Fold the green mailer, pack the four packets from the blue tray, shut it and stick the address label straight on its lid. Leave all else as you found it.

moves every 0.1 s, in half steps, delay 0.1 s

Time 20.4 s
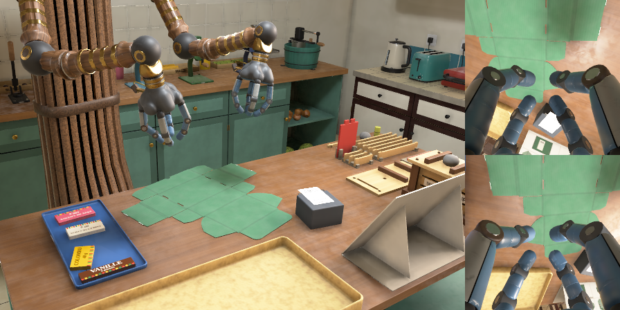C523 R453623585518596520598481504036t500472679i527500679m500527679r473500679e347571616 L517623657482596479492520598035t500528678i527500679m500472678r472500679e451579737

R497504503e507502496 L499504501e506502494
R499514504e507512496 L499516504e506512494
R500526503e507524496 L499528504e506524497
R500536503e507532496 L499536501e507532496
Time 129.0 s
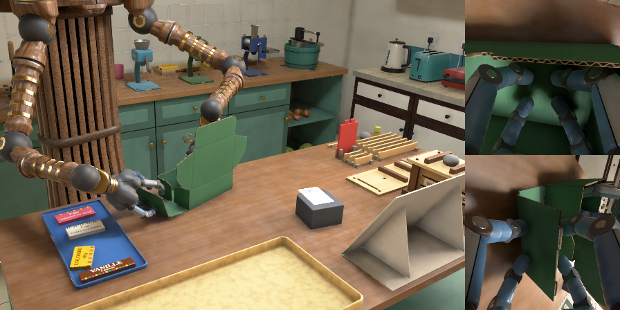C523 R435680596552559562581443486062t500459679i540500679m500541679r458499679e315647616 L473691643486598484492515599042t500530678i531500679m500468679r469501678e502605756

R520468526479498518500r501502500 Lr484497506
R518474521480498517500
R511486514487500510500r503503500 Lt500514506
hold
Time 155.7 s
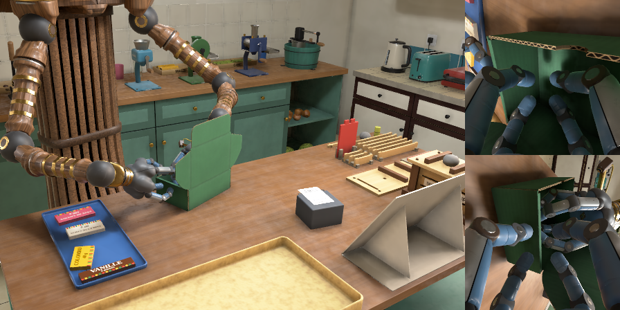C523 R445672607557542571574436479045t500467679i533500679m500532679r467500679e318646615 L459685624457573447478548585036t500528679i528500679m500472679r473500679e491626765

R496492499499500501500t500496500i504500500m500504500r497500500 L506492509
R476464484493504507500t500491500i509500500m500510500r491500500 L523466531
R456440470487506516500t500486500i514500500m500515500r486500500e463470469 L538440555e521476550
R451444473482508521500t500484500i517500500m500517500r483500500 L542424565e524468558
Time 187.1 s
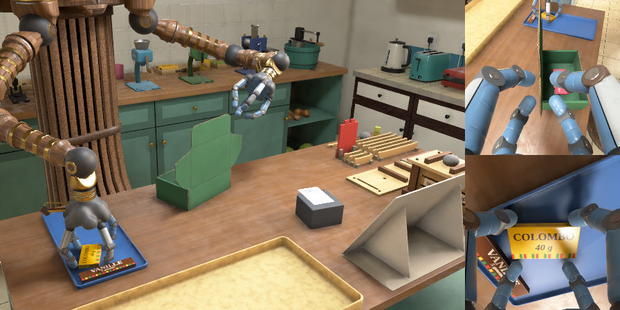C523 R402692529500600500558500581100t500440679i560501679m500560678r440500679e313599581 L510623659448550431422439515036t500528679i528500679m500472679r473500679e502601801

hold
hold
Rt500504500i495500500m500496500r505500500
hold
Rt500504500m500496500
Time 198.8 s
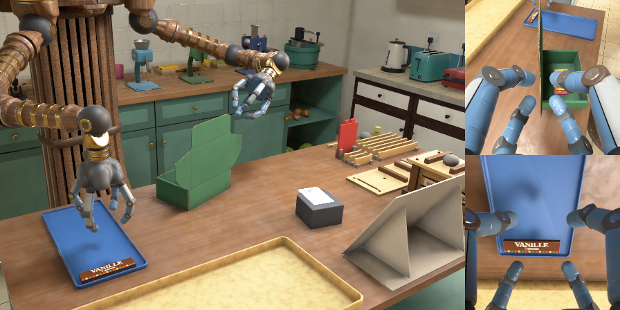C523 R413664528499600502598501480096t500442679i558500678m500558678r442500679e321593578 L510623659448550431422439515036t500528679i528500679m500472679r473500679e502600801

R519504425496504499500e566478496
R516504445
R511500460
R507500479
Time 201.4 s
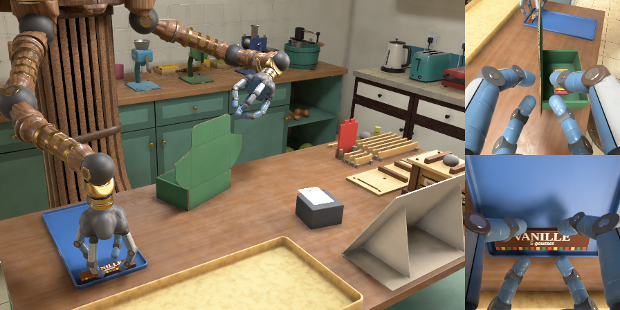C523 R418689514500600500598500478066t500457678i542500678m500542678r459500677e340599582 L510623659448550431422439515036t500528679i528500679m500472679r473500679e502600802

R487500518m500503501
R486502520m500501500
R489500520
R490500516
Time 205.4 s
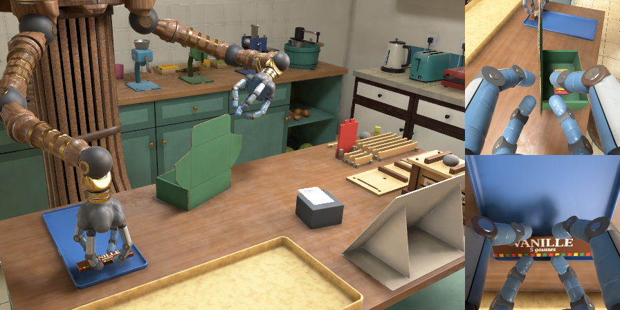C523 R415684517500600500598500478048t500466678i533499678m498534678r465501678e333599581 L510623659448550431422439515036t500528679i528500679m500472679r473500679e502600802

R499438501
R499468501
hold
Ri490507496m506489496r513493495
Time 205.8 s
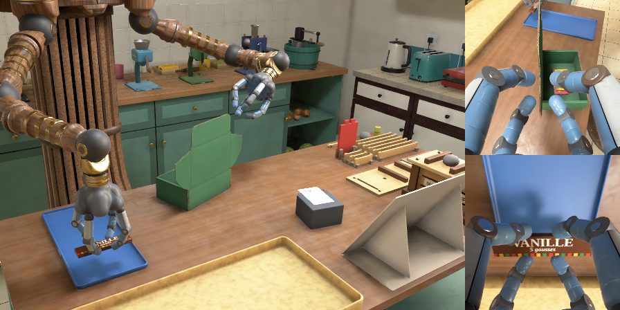C523 R415674517500600500598500478048t500466678i533498677m498534678r465501678e330594579 L510623659448550431422439515036t500528679i528500679m500472679r473500679e502601802

hold
R483488517500498500500
R455470545500494500500m507489495r513492494
R435460568500490500500e405504501
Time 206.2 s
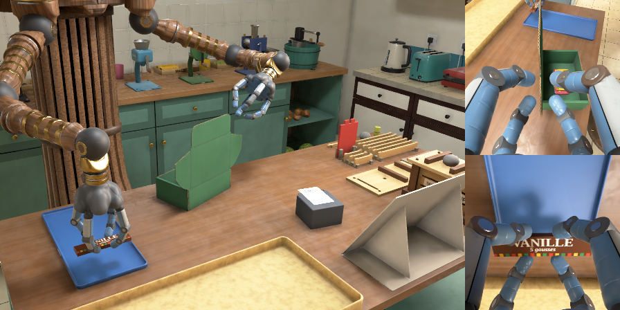C523 R413673520500600500598500479048t500466678i533499678m498534678r465501678e328594579 L510623659448550431422439515036t500528679i528500679m500472679r473500679e502601802

R433458578500488500500e407502505
R452466588503488500500e428508510
R476478598504488501500e452514511
R501488603504488501500e477514508
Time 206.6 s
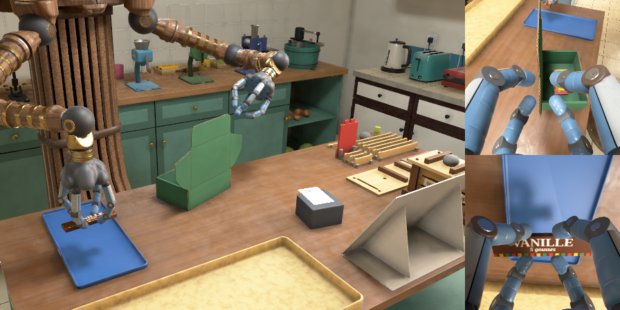C523 R401665537501600499599499488048t500466678i534499678m498534678r465501678e306596580 L510623659448550431422439515036t500528679i528500679m500472679r473500679e502601802

R520492605504490501500e500514506
R532496603503494500500t499508497i489508496m508489496r513491495e517516503
R541496601501496501500e530516501
R546496601501494501500e540516500
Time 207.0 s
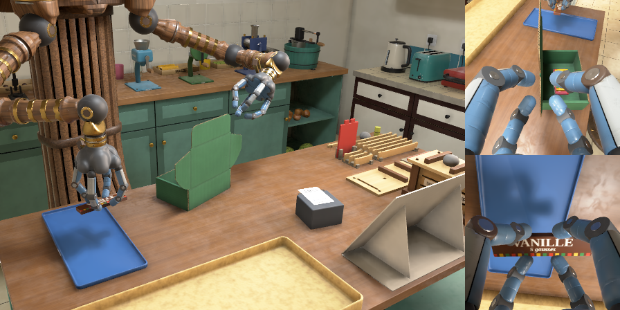C523 R407664561500600499600500494048t500466678i534499678m498534678r465501678e304600582 L510623659448550431422439515036t500528679i528500679m500472679r473500679e502601801

R552498598503494500500e550514499
R553500593503494500500e555512499
R558498589503492500500i489508495m509489495e562508497
R559498588501490499500
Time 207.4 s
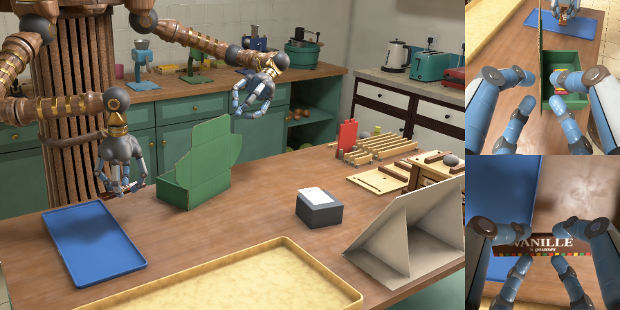C523 R419663582500600500600500499048t500466678i534499678m498534678r465501678e315602582 L510623659448550431422439515036t500528679i528500679m500472679r473500679e502600801

R561498586500488500500
R561498586500486500500
R562498588501486499500e579504506
R562498585501488499500e581500507
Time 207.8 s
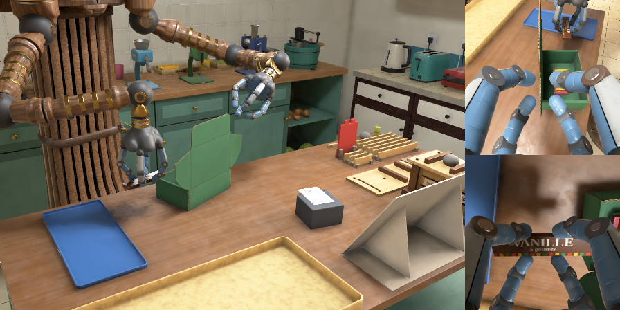C523 R431663599500600499600500508048t500466678i534499678m498534678r465501678e326604583 L510623659448550431422439515036t500528679i528500679m500472679r473500679e502600801

R562498585501492499500e583502513
R563500584501496499500e586506519
R568500579e590504523
R572502575e592502527
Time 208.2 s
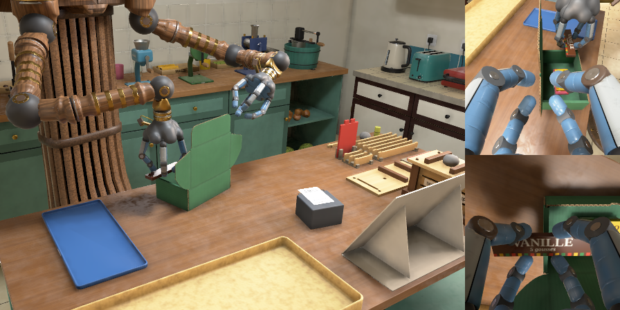C523 R447664619500600500599500513048t500466678i534499678m498534678r465501678e349604586 L510623659448550431422439515036t500528679i528500679m500472679r473500679e502600801

R575504569e593500531
R572520564
R566542555
R548558537
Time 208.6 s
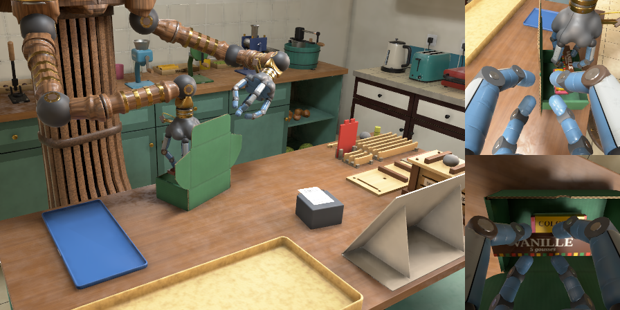C523 R464669633499600500599501513048t500466678i534499678m498534678r465501678e367606594 L510623659448550431422439515036t500528679i528500679m500472679r473500679e502601801

R523564517
R504558504500498497500e506520514
R499544499
R497524497
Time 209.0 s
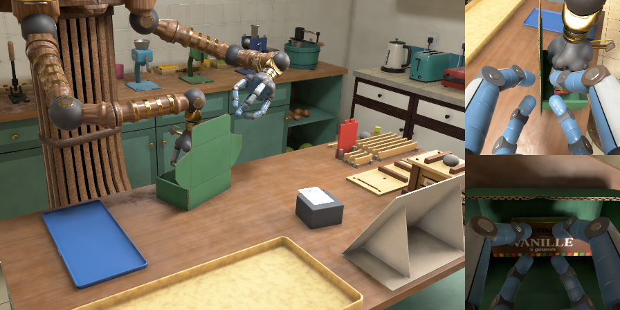C523 R467680636499600500599501514048t500466678i534499678m498534678r465501678e370610598 L510623659448550431422439515036t500528679i528500679m500472679r473500679e502600801

R496510499
R497500500
hold
hold
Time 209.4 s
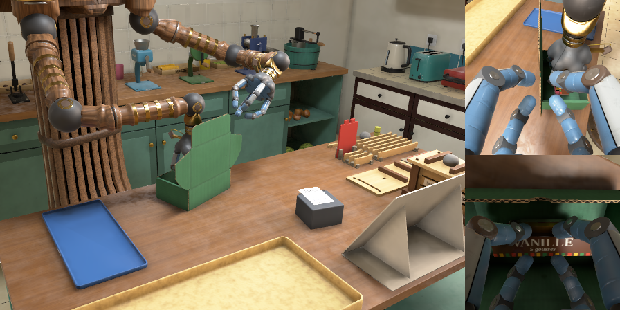C523 R467682636500600500599500514048t500466678i534499678m498534678r465501678e369611598 L510623659448550431422439515036t500528679i528500679m500472679r473500679e502601801

hold
hold
R496498499
R494498497
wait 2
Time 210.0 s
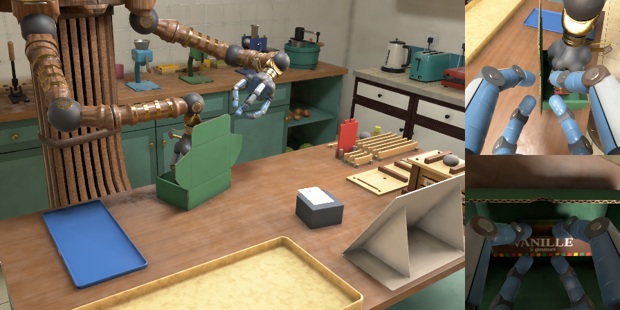C523 R467682635500600500599500514048t500466678i534499678m498534678r465501678e369611598 L510623659448550431422439515036t500528679i528500679m500472679r473500679e502601801

hold
Rt499504499i494504498m504494498r507496498 L477498472t500504500i504500500m500496500r496500500e507496476
Rt500499500i499500500m500499500r501500500 L458498443e513494456
Ri501500500m500501500r499500500 L446498429t500503500e513496448
R497492497t500499500i502501500m501502500r499499500 L448498433e509500449
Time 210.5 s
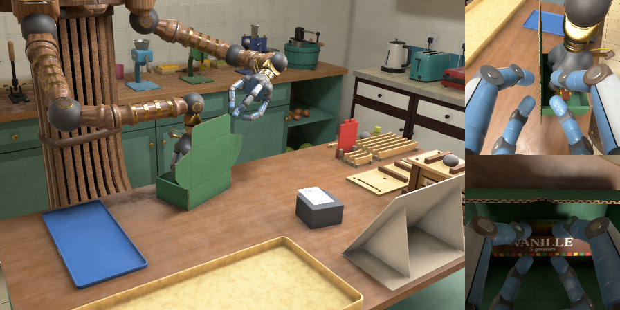C523 R467682636500600500599500514049t500465679i534498678m498534678r464501679e369611598 L506623653447550431422439515042t500531679i530500678m500469679r470500679e504600797

R490458496t500498500i502501500m501502500r498499500 L453498445e506502455
R480422491t500497500i503501500m501503500r498499500 L462496456e504502462
R462416479t500494500i507502500m502507500r494499500 L472496469e504500470
R445428467t500494500r494499500 L479498479e503498477
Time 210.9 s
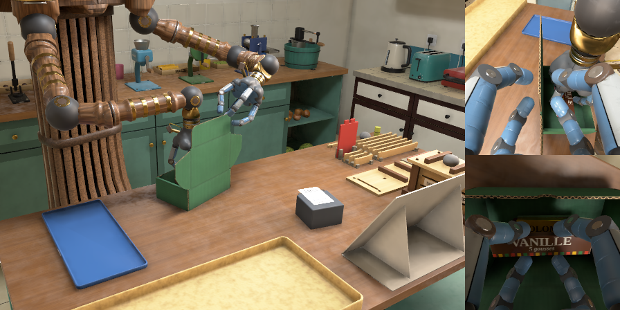C523 R465674634501600500599499514055t500462679i537498678m498537678r461501679e368608596 L497623640447550431422439515044t500532679i532500679m500468679r469500679e505599789

R436444450t500496500r497499500 L486498489
R435458440504500499500t500499500
R439472433514500492500
R446480432524500485500e394520481
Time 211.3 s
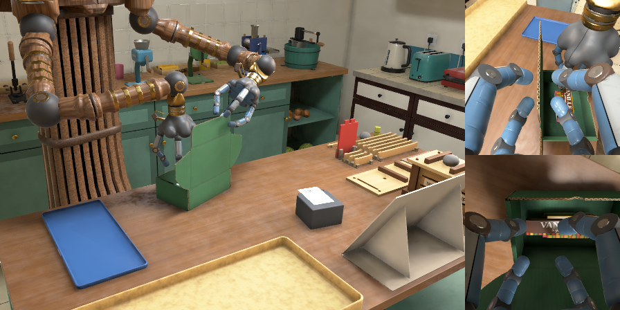C523 R453661624502600501599498514066t500457679i543500678m500543678r457500679e354604588 L494623637448550431422439515044t500532679i532500679m500468679r469500679e506599787

R455488438527500482500
R462492445528500480500
R468494453528500480500
R470494456527502479500
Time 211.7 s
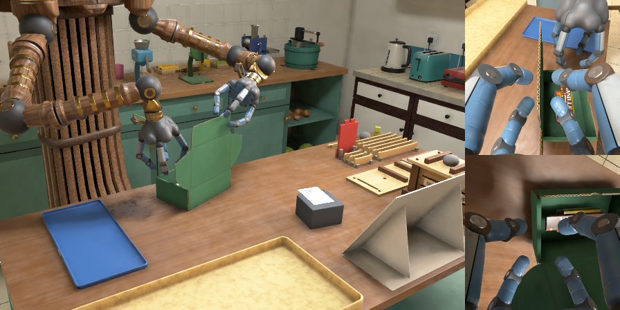C523 R444658611515597520598482512066t500457679i543500678m500543678r457500679e332611586 L494623637448550431422439515044t500532679i532500679m500468679r469500679e506599787

R473494456527502479500
R475494455527500479500e452532520
R482494453527500479500e465526518
R489494452527500479500
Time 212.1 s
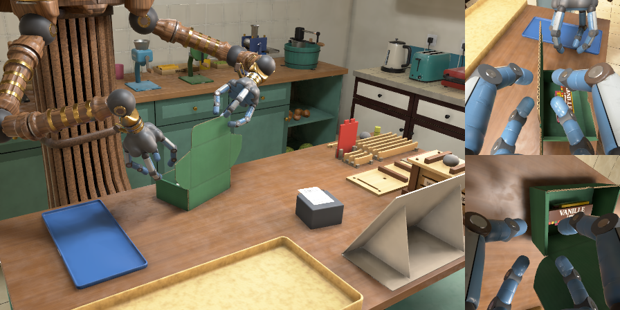C523 R439657602530587539593465506066t500457679i543500678m500543678r457500679e317619591 L494623637448550431422439515044t500532679i532500679m500468679r469500679e506599787

R497494452528500477500
R503494449527502479500
R514496443527500479500
R526496441526500480500 L499498501
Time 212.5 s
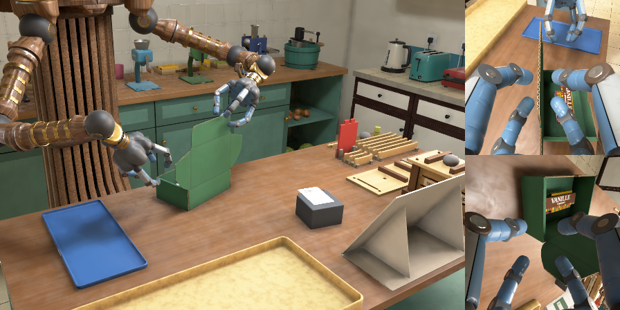C523 R439655591543571556586450497066t500457679i543500678m500543678r457500679e315625595 L494623637448550431422439515044t500532679i532500679m500468679r469500679e506599787

R537500452516502487500e552482485
R545502469506502494500
R542502486501500499500
R531502497
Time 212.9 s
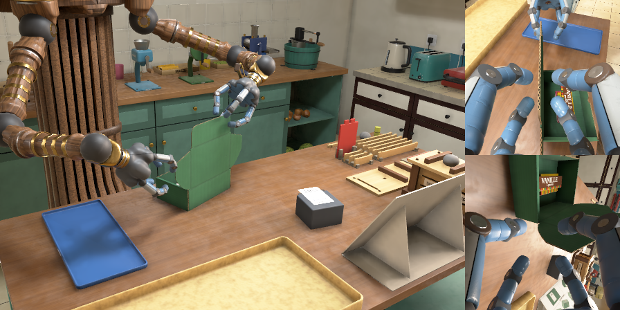C523 R448655580549557566581442489066t500457679i543500678m500543678r457500679e327621592 L494623637448550431422439515044t500532679i532500679m500468679r469500679e506599787

R516500504
hold
R499498501499502499500
R499498501
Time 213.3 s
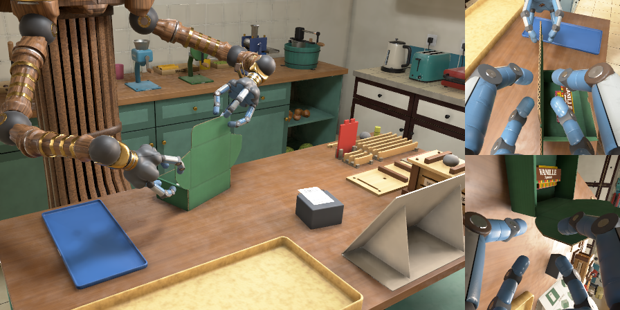C523 R451655580549558565581442490066t500457679i543500678m500543678r457500679e329621592 L494623637448550431422439515044t500532679i532500679m500468679r469500679e506599787

Rt500502500i498500500m500498500r503500500 Lt500497500i498500500m500503500r503500500
Rt500508500i492500500m500493500r508500500 Lt500495500i496500500m500505500r505500500
Rt500511500i489500500m500489500r512500500 Lt500495500i496500500m500505500r505500500
Rt500510500i489500500m500489500r510500500 Lt500495500i495500500m500506500r506500500
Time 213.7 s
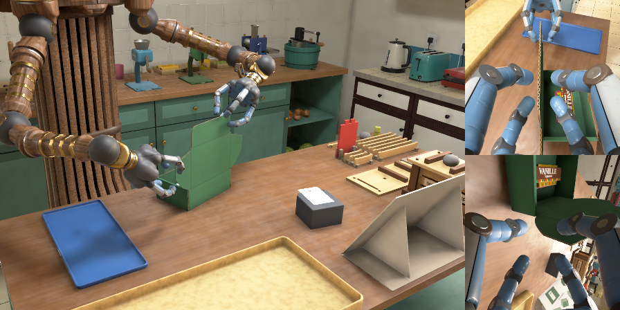C523 R451655580550557565581442489061t500460679i541500679m500541679r460500679e329621592 L494623637448550431422439515039t500529679i530500679m500470679r471500679e506599787

Rt500506497i490500496m500490496r510500496 Lt500495500i495500500m500506500r506500500
Rt500501500i499500500m500499500r502500500 Lt500495500i495500500m500506500r506500500
Rt500503500i496500499m500496499r505500499 Lt500495500i495500500m500506500r506500500
Rt500512495i483500493m500483493r517500492 Lt500495500i495500500m500506500r506500500
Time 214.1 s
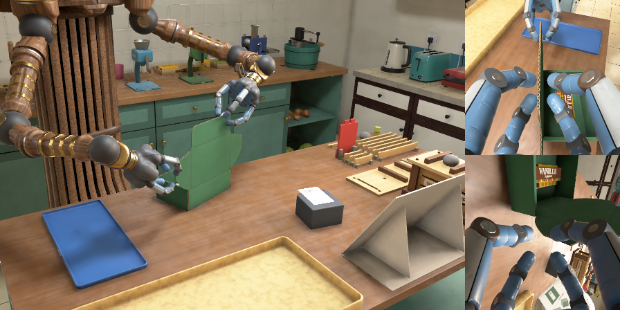C523 R451655580550557565581442489041t500469678i530500677m500530677r471500678e329621592 L494623637448550431422439515024t500522679i524500679m500478679r478500679e506599787

Rt500500501i501500501m500501501r499500501 Lt500495500i495500500m500506499r506500499
Rt500501500i498500500m500498500r502500500 Lt500495500i495500500m500507499r507500499
Rt500494504i509500505m500509505r490500505 Lt500495500i495500500m500506500r506500500
Lt500494500i495500500m500505500r505500500
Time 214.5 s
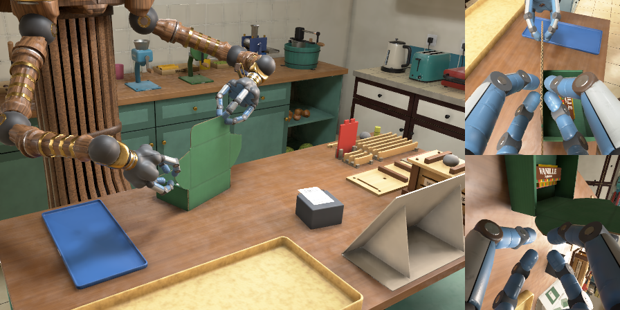C523 R451655580550557565581442489032t500473677i525500676m500525676r476500677e329621592 L494623637448550431422439515013t500517679i519500679m500484679r485500679e506599787

Rt500497501 Lt500494500i494500500m500500499r501499500
Lt500499499i494500500
Lt500493496i491500495m500511494r510500494
Lt500483489i477501484m500528484r527500483
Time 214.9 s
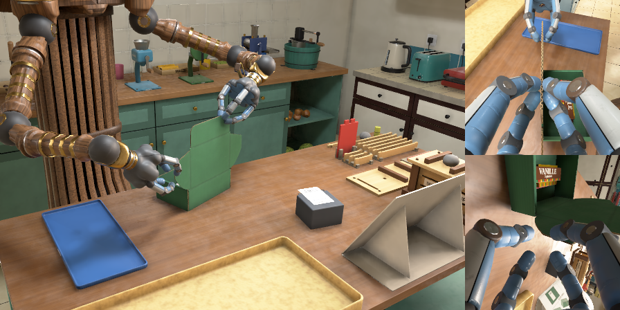C523 R451655580550557565581442489039t500470679i529500679m500529679r471500679e329621592 L494623637448550431422439515008t500513680i515499680m500484679r486500680e506599787

Lt500473481i464501471m499539472r539500470
Lt500471478i462501467m499540468r541500466
Lt500472479i462501468m498539469r540500467
Li463501469
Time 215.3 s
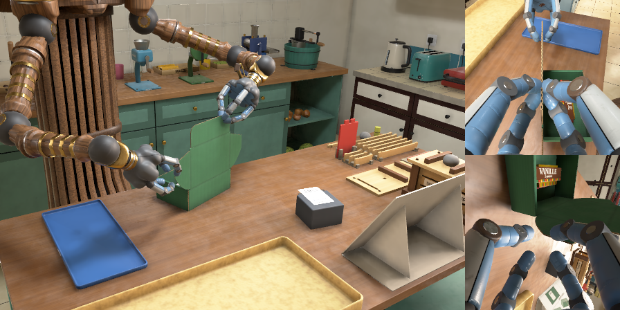C523 R451655580550557565581442489040t500470679i529500679m500529679r471500679e329621592 L494623637448550431422439515001t500510678i512499678m501489678r490500678e506599787

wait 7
Li463502469m497538470
L497498503499500499500
L493498507492500489500
L487498510480500477500
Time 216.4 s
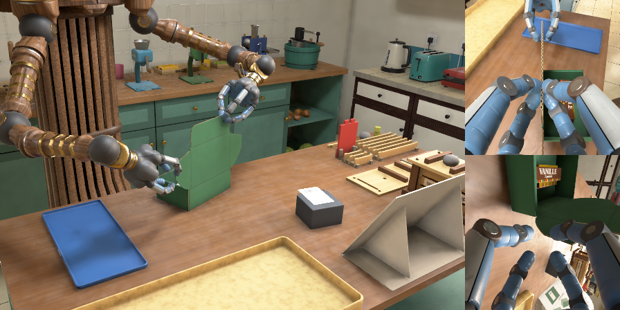C523 R451655580550557565581442489040t500470679i529500679m500529679r471500679e329621592 L494623637448550431421441516001t500510678i512499678m501489678r490501678e506599787

L483498514476500470500
L482500516476500470500e483526537
L479504518477500472500e480528540
L474508520477500472500e474536540
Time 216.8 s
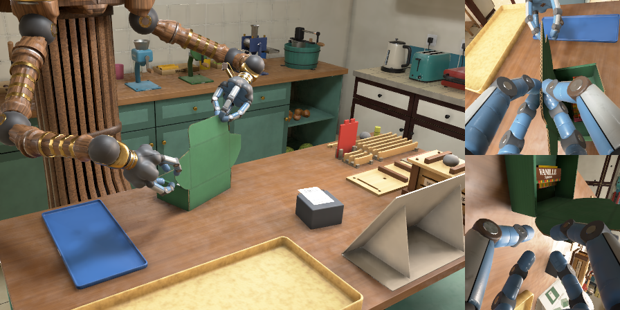C523 R451655580550557565581442489040t500470679i529500679m500529679r471500679e329621592 L491624640459548423411462524001t500510678i512499678m500490678r490501678e502604795

L476512518476500470500e470540538
L477516520476500470500i462504469m497537471r540498468e466544537
L480520517476500470500i462504468r540497468e463548534
L483524514476500470500
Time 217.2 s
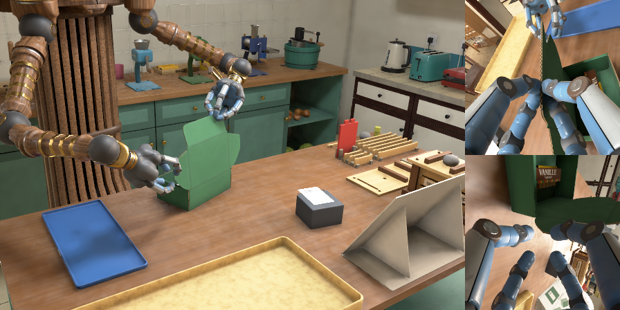C523 R451655580550557565581442489040t500470679i529500679m500529679r471500679e329621592 L486626644470541414405491528001t500510678i512499678m500490678r490502678e494614807

L484528513477500469500
L486530511479500470500
L487530510477500472500m495537471
L489532508477500472500r539498468
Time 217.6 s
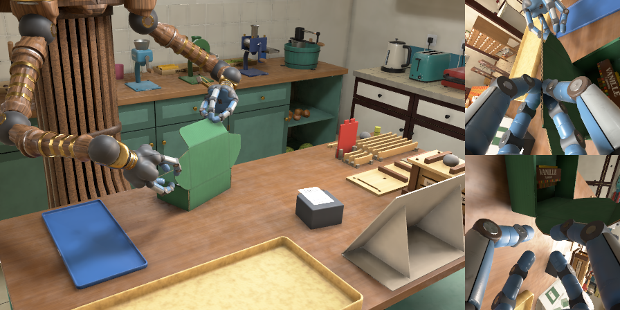C523 R451655580550557565581442489040t500470679i529500679m500529679r471500679e329621592 L483629646478532408405514528001t500510678i512500678m501490678r490501678e487622812

L490532507479500470500t500472479e455540517
L491532506479500470500
L494534506480500472500
L496536504479500473500
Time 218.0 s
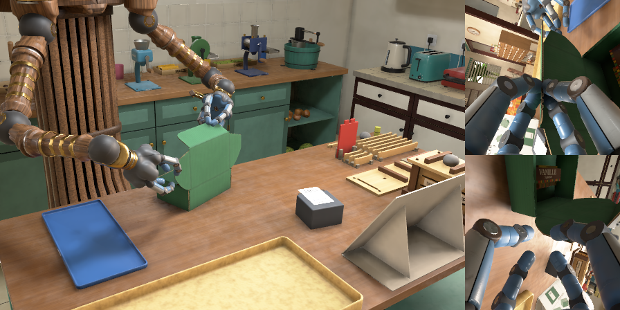C523 R451655580550557565581442489040t500470679i529500679m500529679r471500679e329621592 L482634647484520403411540523001t500510678i512500678m502489678r491500678e476632817

L497536503479502473500m493537471
L499536501480502472500
L500534500480500472500
L501534499479500473500t500471478m491537471
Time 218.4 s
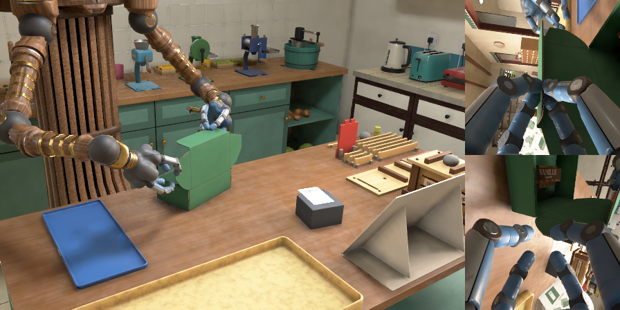C523 R451655580550557565581442489040t500470679i529500679m500529679r471500679e329621592 L481640647487507401423562515001t500510678i512500678m503489678r491500678e462643817

L504534496479500473500
L506532494479500473500
L506530494479502473500
L507530493482502473500t501471478i462502469m489537472r538500469
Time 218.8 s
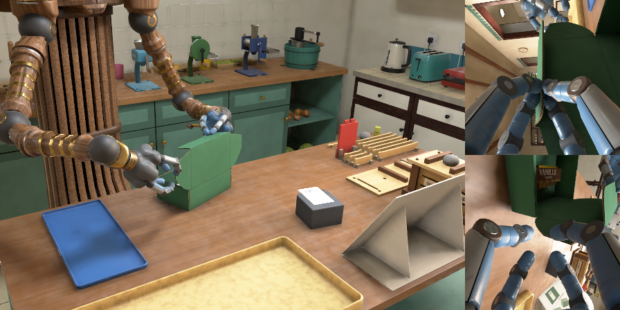C523 R451655580550557565581442489040t500470679i529500679m500529679r471500679e329621592 L482645646487492401439579501001t500510678i512500678m503489678r491500678e440659807

L506524494485500479500
L503518497489502486500
L501514499496502493500t501470477m489537471
hold
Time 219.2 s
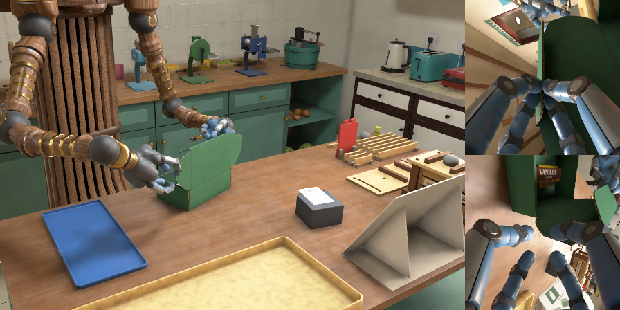C523 R451655580550557565581442489040t500470679i529500679m500529679r471500679e329621592 L484648645485482403452588491001t500510678i512500678m503489678r491500678e429665796

hold
Lt501470477i463501469m488537471r538501469
hold
Lt501470477m487537471
Lt501470477
R501498504 Lt502470476
Lt502470476m486537471
Lt502469477
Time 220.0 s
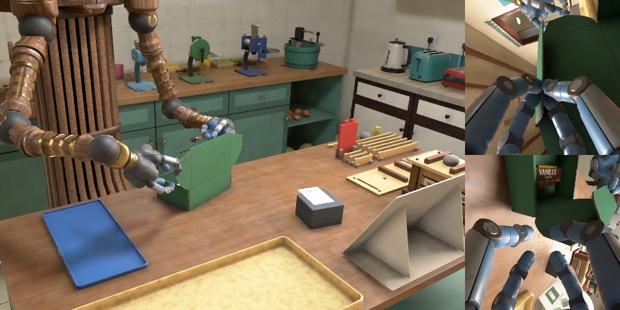C523 R451655581550557565581442489040t500470679i529500679m500529679r471500679e329621592 L484648645485482403453588491002t500510678i512500678m503489678r491500678e429665795

Lt502469477
Lt502469477i463501470
L499498501500500500500t502469476m485536472
Lt502469476
Lt502469476r538501469
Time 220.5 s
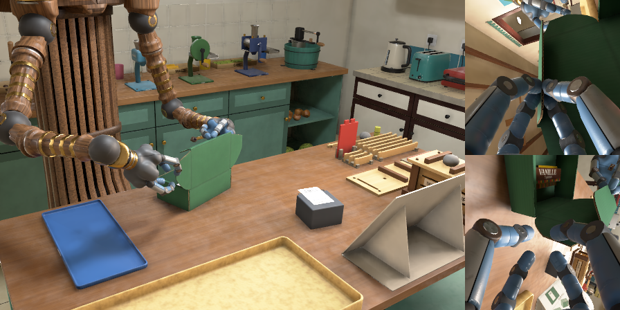C523 R451655581550557565581442489040t500470679i529500679m500529679r471500679e329621592 L484647645485481403454588490001t500510678i512500678m502489678r491500678e428666794

Lt502469476r537501470
L500498503500500500500t502469475
Lt502469475m485536472r537501469
Lt502469475i464501470r537501470
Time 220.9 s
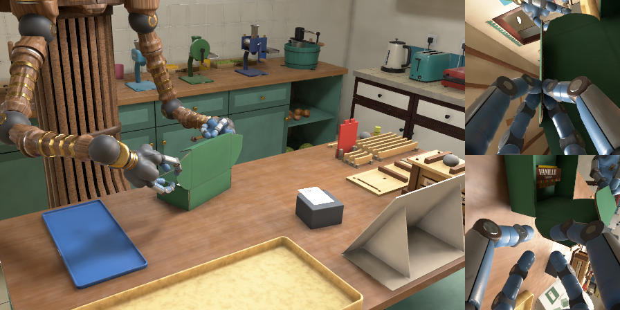C523 R451655581550557565581442489040t500470679i529500679m500529679r471500679e329621592 L484646645485481403454588490001t500510678i512500678m502489678r491500678e428666794

L499504504i464502470m485535472r536500470
Lt500470475i465502470
Lt500485489i481502487m494519487r518499487
Lt500502500i501501500m499499500r498498500
Lt500503500i502502500m498498500r497498500
Lt500503500i502502500m498497500r496498501
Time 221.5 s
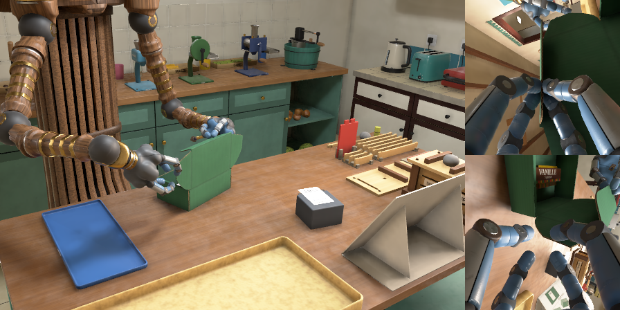C523 R451655581550557565581442489040t500470679i529500679m500529679r471500679e329621592 L484647645486481403454588490006t500513678i514499678m503487679r488500678e428666794

Lt500503499i502502499m497497500r497498500
Lt500503500i502502500m497497500r497499500
Lt500508501i509501500m497491500r491500500
Lt500513501i516501500m497485500r486501500
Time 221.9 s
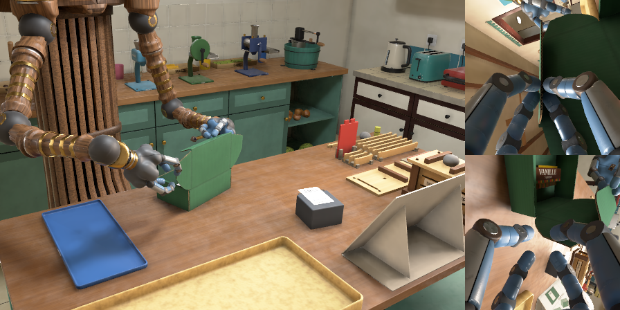C523 R451655581550557565581442489040t500470679i529500679m500529679r471500679e329621592 L484647645485481403454588490016t500517678i518500678m502482678r484498678e428666795

Lt500513501i519501500m497482500r486501501
Li516501500m497486500
Li509501500m498491499
Li498500501m498497499
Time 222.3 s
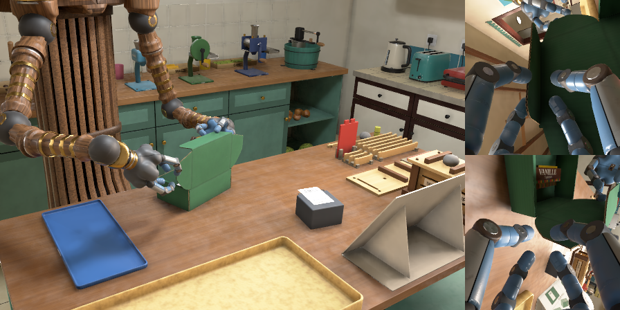C523 R451655581550557565581442489040t500470679i529500679m500529679r471500679e329621592 L484647645485481403454588490046t500530679i536501678m500464679r471499679e428666795

Li493499501m498502500r500501500
Lt500499500m498505500
L497498506507502510500i495500500m498507500
L494498511517502523500m498508499
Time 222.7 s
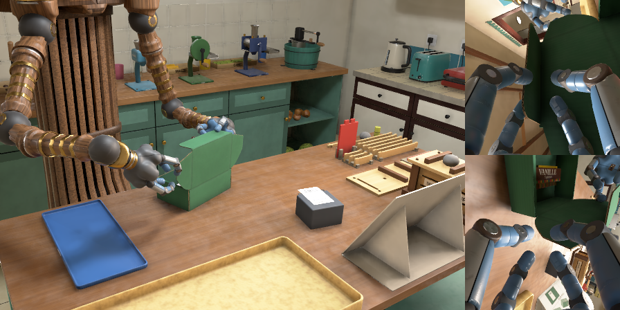C523 R451655581550557565581442489040t500470679i529500679m500529679r471500679e329621592 L484647645485483403451587492047t500530679i531500679m500462680r470500679e430665796

L499492518523502528500i499500500m498509499
L506484528523500528500m498509498
L518478541521500527500m497508498
L531478554520500526500m497507498e568446571
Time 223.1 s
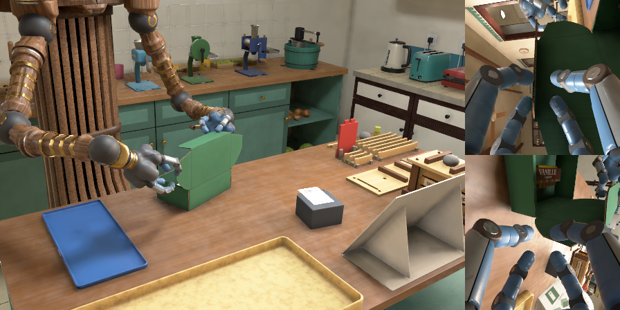C523 R451655581550557565581442489040t500470679i529500679m500529679r471500679e329621592 L485645649487495401436577504041t500529679i530500679m501469679r470500679e438660806

L539480562517500523500e556448565
L545482568511500517500m498503499e537458554
L546488564513506510500m501498501e539456543
L544494552520514503500m502496501
